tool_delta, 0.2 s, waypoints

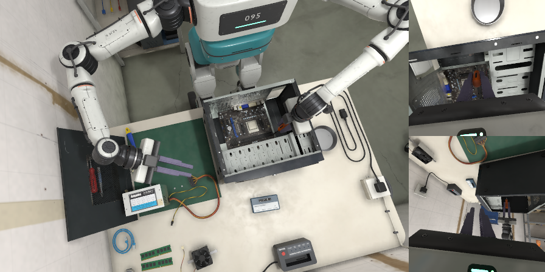R -63 782 64, 83 53 -16, 19 0 98, 16. L 314 949 255, -5 100 -1, 24 0 -97, 20. Base. Camera 1802, -1 97 22, 100 1 0

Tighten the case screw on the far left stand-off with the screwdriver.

R500500500 L499498500500500500480 B500500500
